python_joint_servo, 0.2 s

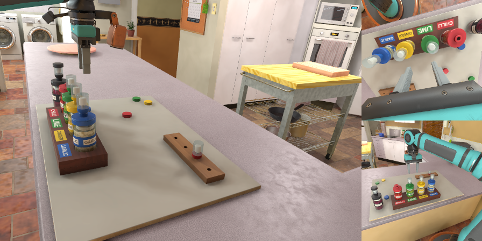R joints -35 -12 93 0 99 31, 430 260 238, 0 1 -100, -7 100 1, 48. Camera 345 -563 432, 42 82 -40, 90 -42 9
arm.servo_j([-0.610, -0.218, 1.627, 0.004, 1.728, 0.539])
arm.gripper.move(0.048)

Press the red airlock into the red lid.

arm.servo_j([-0.472, -0.195, 1.641, -0.004, 1.691, 0.399])
